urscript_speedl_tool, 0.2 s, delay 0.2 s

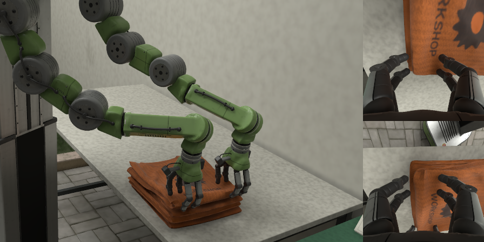R 56 681 1189, -9 98 15, -54 -17 82, 60, tips 18 -38 146, 18 38 146, -18 38 147, -18 -38 146. L 215 682 1290, -9 99 15, -54 -17 82, 61, tips 18 38 147, 18 -38 146, -18 -38 146, -18 38 147. Base. Camera 775, 3 34 94, 100 -8 0

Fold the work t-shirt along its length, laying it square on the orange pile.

speedl(in_tool([0.000, -0.001, -0.005, 0.03, 0.00, 0.00]), a=5) # right
rq_move(134) # right
set_thumb([0.000, 0.000, 0.000]) # right
set_index([0.000, 0.000, 0.000]) # right
set_middle([0.000, 0.000, 0.000]) # right
set_ring([0.000, 0.000, 0.000]) # right
speedl(in_tool([0.001, 0.002, -0.001, 0.04, 0.00, 0.00]), a=5) # left
rq_move(132) # left
set_thumb([0.000, 0.000, 0.000]) # left
set_index([0.000, 0.000, 0.000]) # left
set_middle([0.000, 0.000, 0.000]) # left
set_ring([0.000, 0.000, 0.000]) # left
set_base([0.000, 0.000, 0.00])
